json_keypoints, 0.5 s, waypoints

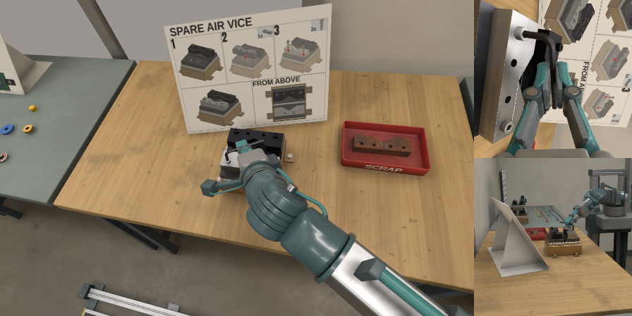R 736 -491 144, 45 -74 -50, 25 -43 87, 5. Base. Camera 610 -182 638, 23 -48 -84, -96 -24 -12
{"arm": {"points": [681.7, -401.9, 203.9, 732.8, -485.3, 133.3, 739.0, -496.1, 155.0]}, "base": [0.0, 0.0, 0.000]}

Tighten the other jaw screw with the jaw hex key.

{"arm": {"points": [680.9, -402.7, 212.0, 732.7, -487.1, 143.5, 737.7, -495.7, 160.8]}, "base": [-0.2, 0.0, 0.000]}
